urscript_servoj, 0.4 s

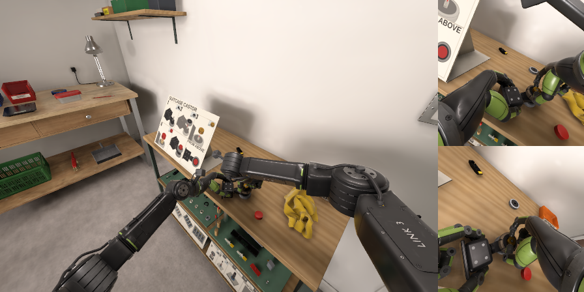R joints 81 17 -98 77 -130 93 -66, 582 -127 40, 0 1 -100, 63 -78 0, 7, tips 18 32 105, 24 63 106, 6 44 72, -9 41 64, -21 39 58. L joints 41 13 -43 70 66 -37 32, 593 -55 32, -8 -82 -56, -99 11 -1, 45, tips 16 -17 124, 25 -77 125, 7 -77 125, -10 -43 56, -22 -41 51. Torso joints 388. Base. Camera 109 -3 575, 83 -2 -56, -3 -100 0
servoj([1.4219, 0.3029, -1.7037, 1.3356, -2.2631, 1.6197, -1.1474]) # right
rq_move(237) # right
set_thumb([0.018, 0.032, 0.105]) # right
set_index([0.024, 0.063, 0.106]) # right
set_middle([0.006, 0.044, 0.072]) # right
set_ring([-0.009, 0.041, 0.064]) # right
set_little([-0.021, 0.039, 0.058]) # right
servoj([0.7136, 0.2269, -0.7552, 1.2229, 1.1525, -0.6426, 0.5631]) # left
rq_move(135) # left
set_thumb([0.016, -0.017, 0.124]) # left
set_index([0.025, -0.077, 0.125]) # left
set_middle([0.007, -0.077, 0.125]) # left
set_ring([-0.010, -0.043, 0.056]) # left
set_little([-0.022, -0.041, 0.051]) # left
set_torso([0.388])
set_base([0.000, 0.000, 0.0000])

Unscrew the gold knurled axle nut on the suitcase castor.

servoj([1.4517, 0.4313, -1.7487, 1.4941, -2.3207, 1.3817, -1.4191]) # right
rq_move(255) # right
set_thumb([0.021, 0.059, 0.089]) # right
set_index([0.024, 0.038, 0.089]) # right
set_middle([0.006, 0.044, 0.067]) # right
set_ring([-0.010, 0.041, 0.060]) # right
set_little([-0.021, 0.040, 0.055]) # right
servoj([0.7072, 0.2237, -0.7590, 1.2033, 1.1655, -0.6378, 0.5338]) # left
rq_move(175) # left
set_thumb([0.015, -0.069, 0.101]) # left
set_index([0.022, -0.050, 0.119]) # left
set_middle([0.005, -0.052, 0.116]) # left
set_little([-0.021, -0.041, 0.051]) # left
set_base([0.000, 0.000, 0.0001])
